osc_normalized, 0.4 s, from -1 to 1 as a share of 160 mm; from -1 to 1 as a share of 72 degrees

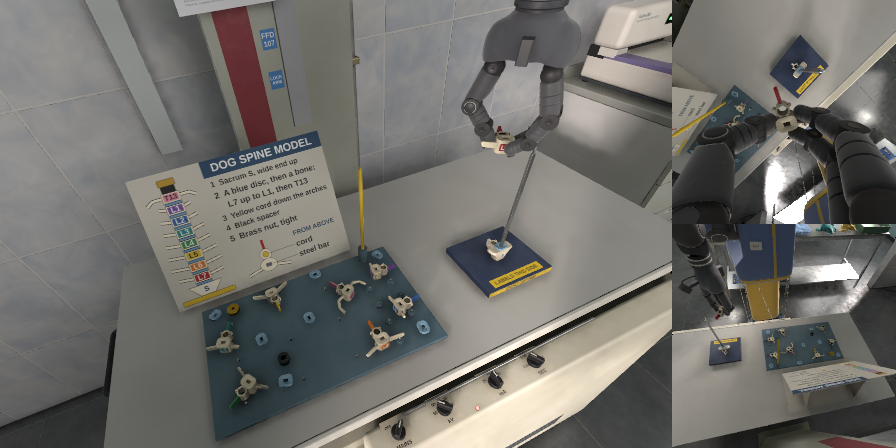R 591 -250 340, 0 1 -100, -83 -55 0, 17, tips 0 -21 176, 15 21 179, -15 17 177. Base. Camera 264 183 616, 69 -27 -67, -44 -89 -9

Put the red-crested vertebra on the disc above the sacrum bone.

[-0.024, -0.383, 0.046, 0.004, 0.007, 0.329, 0.97, 0.000, 0.000, 0.000, 0.000, 0.000, 0.000, 0.000, 0.000, 0.000, 0.000, 0.000, 0.001]
